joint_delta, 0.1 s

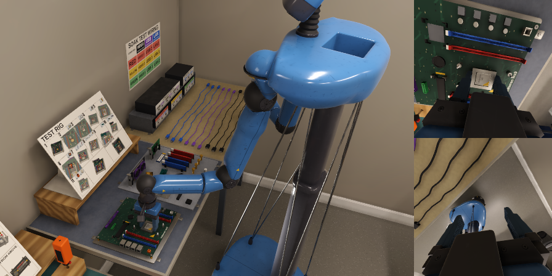R joints 35 0 114 0 -113 -18, 359 -412 95, 0 0 -100, -29 -96 0, 94. L joints 48 8 92 0 -100 -124, 350 520 33, 0 0 -100, -97 -25 0, 49. Torso joints 832. Base. Camera -344 1247 1178, 42 -70 -58, -83 -55 5

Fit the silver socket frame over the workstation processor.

R498500501500499501500 L500500491500508500490 B500500500
